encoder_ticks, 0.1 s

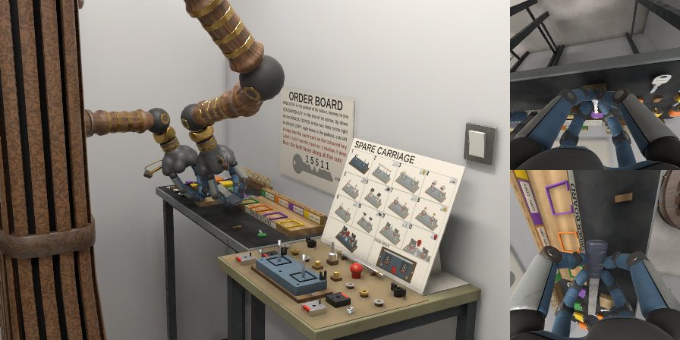R joints -1 44 -105 81 20 -79 -27, 490 192 64, 41 -2 -91, -57 77 -27, 36, tips 0 -30 175, 26 8 175, 4 26 177, -24 -6 176. L joints 10 -23 13 108 21 -63 -82, 445 359 37, 43 -8 -90, -49 81 -31, 10, tips 0 9 178, 11 -3 179, -1 -20 180, -21 1 179. Torso joints 679. Base. Camera -354 -1538 598, 46 86 -23, 88 -47 0
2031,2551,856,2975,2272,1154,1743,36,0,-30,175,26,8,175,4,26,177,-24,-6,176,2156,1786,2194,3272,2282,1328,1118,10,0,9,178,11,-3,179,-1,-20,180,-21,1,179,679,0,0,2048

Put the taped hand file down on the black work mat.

2032,2554,877,2971,2314,1157,1714,21,1,-13,166,7,-16,165,-14,2,161,-4,15,164,2150,1813,2186,3266,2235,1268,1150,0,0,-4,171,-10,0,165,0,2,166,0,0,167,679,0,0,2048
